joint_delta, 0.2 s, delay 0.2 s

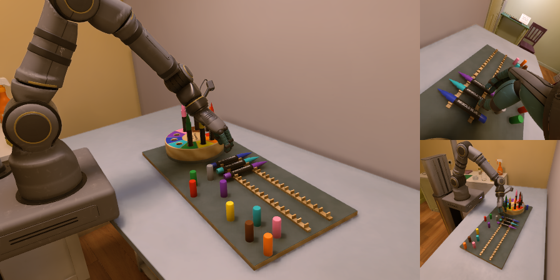R joints 3 22 10 117 120 -43 -31, 495 -45 98, 34 11 -93, 1 -99 -11, 26, tips 12 20 105, 18 58 105, 3 59 105. Torso joints 551. Base. Camera 63 -745 474, 44 80 -40, 86 -51 -7

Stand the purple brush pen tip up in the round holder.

R590687541225656340151501t500500500i500500500m500500500 B500500500
